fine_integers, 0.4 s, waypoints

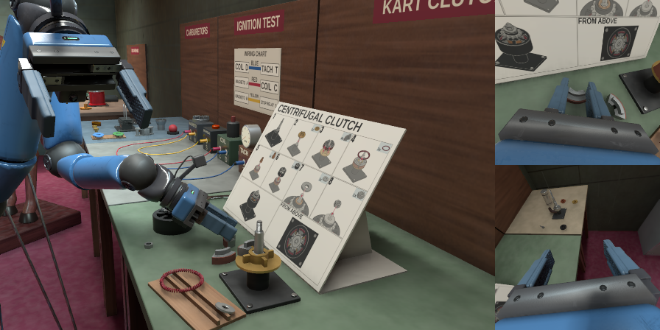R 548 -274 1168, 68 -49 -55, -59 -81 0, 90. L 554 136 876, 80 26 -54, 31 -95 0, 33. Base. Camera 830 -658 1234, -28 93 -25, 96 29 2
54805,-27357,116777,24067,-7788,13043,9013,55386,13635,87581,-26049,-4072,-14162,3309,0,0,0

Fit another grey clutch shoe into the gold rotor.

54815,-27353,116775,24067,-7788,13042,9013,55454,13559,88769,-26050,-4073,-14155,2688,-4,-7,-1
